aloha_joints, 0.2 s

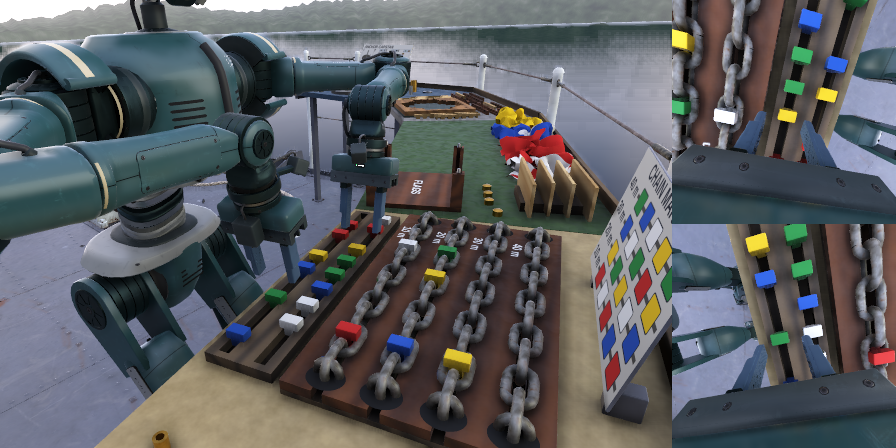R joints 88 53 -93 136 -93 76 -7, 308 -127 69, 0 21 -98, 100 0 0, 50. L joints 88 39 -93 121 -92 76 -8, 363 74 68, 0 -20 -98, -100 0 0, 50. Torso joints 379. Base. Camera 640 -607 399, -39 82 -41, 91 42 -3
[1.533, 0.684, -1.617, 2.116, -1.605, 1.328, -0.145, 0.45, 1.529, 0.929, -1.627, 2.372, -1.623, 1.318, -0.129, 0.45, 0.379, 0.000, 0.000, 0.000]

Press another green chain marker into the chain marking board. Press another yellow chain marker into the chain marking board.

[1.525, 0.683, -1.646, 2.135, -1.630, 1.303, -0.124, 0.45, 1.499, 0.923, -1.641, 2.393, -1.666, 1.307, -0.101, 0.45, 0.381, 0.000, 0.000, 0.000]
